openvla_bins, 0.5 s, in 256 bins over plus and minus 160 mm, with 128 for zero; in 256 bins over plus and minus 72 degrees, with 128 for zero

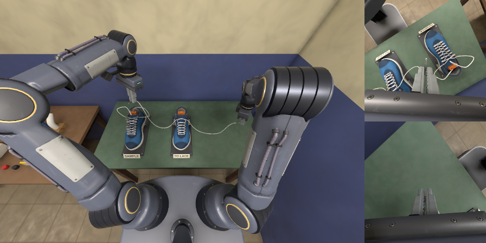R 336 4 678, 17 66 73, -56 67 -49, 3. L -228 -103 562, -14 68 72, -81 -49 31, 4. Base. Head 0 54. Camera 802, 0 -59 -81

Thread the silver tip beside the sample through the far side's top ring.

97 202 191 137 130 170 0 178 147 147 141 109 76 0 128 128 128 128 128
